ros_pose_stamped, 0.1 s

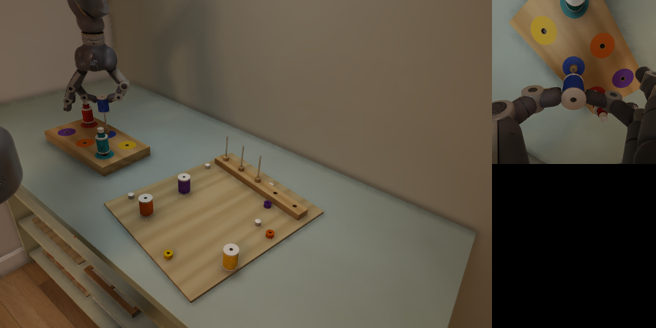R 634 333 152, 0 0 -100, -67 75 0, 27, tips 0 -27 157, 30 94 176, 0 23 160, -30 94 176. Base. Camera -55 -521 606, 76 37 -53, 49 -87 8
pose: {position: {x: 0.6345, y: 0.3327, z: 0.1522}, orientation: {x: 0.356, y: -0.934, z: 0.000, w: 0.002}}
gripper: {position: 0.0273}
thumb: {thumb_x: 0.0000, thumb_y: -0.0271, thumb_z: 0.1573}
index: {index_x: 0.0303, index_y: 0.0943, index_z: 0.1760}
middle: {middle_x: 0.0000, middle_y: 0.0235, middle_z: 0.1599}
ring: {ring_x: -0.0303, ring_y: 0.0939, ring_z: 0.1760}
base: {forward: 0.0000, left: 0.0000, turn_left: 0.000}

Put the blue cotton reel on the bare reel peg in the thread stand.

pose: {position: {x: 0.6346, y: 0.3329, z: 0.1298}, orientation: {x: 0.357, y: -0.934, z: 0.000, w: 0.002}}
gripper: {position: 0.0125}
thumb: {thumb_x: 0.0000, thumb_y: -0.0219, thumb_z: 0.1552}
index: {index_x: 0.0303, index_y: 0.0943, index_z: 0.1759}
middle: {middle_x: 0.0000, middle_y: 0.0146, middle_z: 0.1559}
ring: {ring_x: -0.0303, ring_y: 0.0940, ring_z: 0.1759}
base: {forward: -0.0001, left: 0.0000, turn_left: 0.000}
